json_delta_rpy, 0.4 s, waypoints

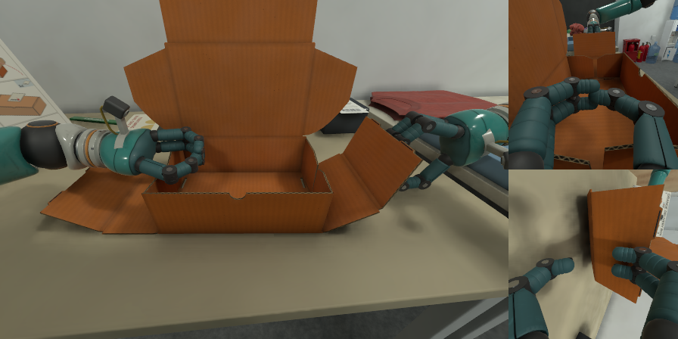R 475 -222 70, -1 89 -45, -1 45 89, 43, tips 0 -31 130, 12 30 131, -12 29 131. L 476 78 89, 2 -100 -9, -99 -1 -11, 0, tips 0 3 126, 12 -1 129, -12 -1 129. Base. Head 0 35. Camera 194 0 259, 82 0 -57, 0 -100 0

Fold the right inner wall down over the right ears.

{"right": {"position": {"x": -0.4, "y": 53.5, "z": 0.8}, "rotation": {"roll": 0.5, "pitch": 0.0, "yaw": -0.1}, "thumb": {"thumb_x": 0.0, "thumb_y": -0.3, "thumb_z": -0.3}, "index": {"index_x": 0.0, "index_y": 0.1, "index_z": -0.1}, "middle": {"middle_x": 0.0, "middle_y": 0.2, "middle_z": 0.1}}, "left": {"position": {"x": -0.3, "y": 1.4, "z": -9.2}, "rotation": {"roll": -1.7, "pitch": 1.0, "yaw": -0.3}, "thumb": {"thumb_x": 0.0, "thumb_y": -6.3, "thumb_z": -4.3}, "index": {"index_x": 0.0, "index_y": 6.9, "index_z": -4.1}, "middle": {"middle_x": 0.0, "middle_y": 6.1, "middle_z": -4.1}}, "base": {"forward": -0.1, "left": 0.1, "turn_left": 0.0}}
